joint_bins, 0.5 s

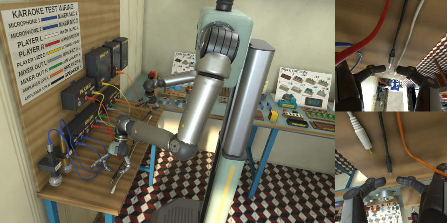R joints -13 29 -5 95 -18 -85 42, 368 -449 31, -2 -43 -90, 97 -22 8, 20, tips 0 -20 129, 23 100 131, 0 18 131, -23 102 129. L joints 8 21 -45 90 2 -95 40, 425 213 34, 6 42 -91, -100 1 -6, 21, tips 0 20 129, 23 -102 130, 0 -18 130, -23 -102 129. Torso joints 936. Base. Camera 174 1013 821, 4 -88 -48, -99 -10 9

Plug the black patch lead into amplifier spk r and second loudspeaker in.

138 131 102 114 138 134 138 41 128 128 128 128 128 128 128 128 128 128 128 128 134 124 119 108 125 146 127 42 128 128 128 128 128 128 128 128 128 128 128 128 128 128 128 128
